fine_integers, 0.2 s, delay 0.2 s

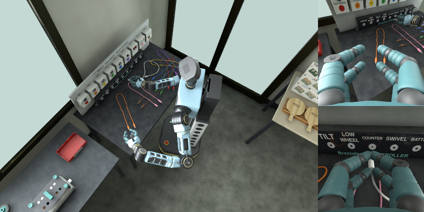R 553 -188 78, 91 -29 -31, -31 -95 0, 0, tips 19 -5 130, 19 4 130, -19 9 131, -19 -6 131. L 402 359 254, 58 -69 -42, -76 -64 0, 22, tips 19 19 131, 19 -19 131, -19 -19 131, -19 19 131. Base. Camera 122 842 1731, 7 -45 -89, -98 -21 3
55348,-18768,7796,23706,-3681,17288,0,1856,-528,12980,1857,437,13007,-1857,946,13129,-1857,-641,13068,40232,35938,25440,21083,-9802,13436,2160,1857,1918,13101,1857,-1861,13121,-1857,-1866,13122,-1857,1879,13123,0,0,0

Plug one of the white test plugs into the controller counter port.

56984,-19078,6606,22784,-4402,17433,0,1856,1468,11810,1857,-2597,10825,-1857,-2459,10847,-1857,2554,10880,40231,35922,25440,21071,-9816,13456,2168,1857,1923,13103,1857,-1882,13128,-1857,-1882,13128,-1857,1886,13126,-15,-11,-1
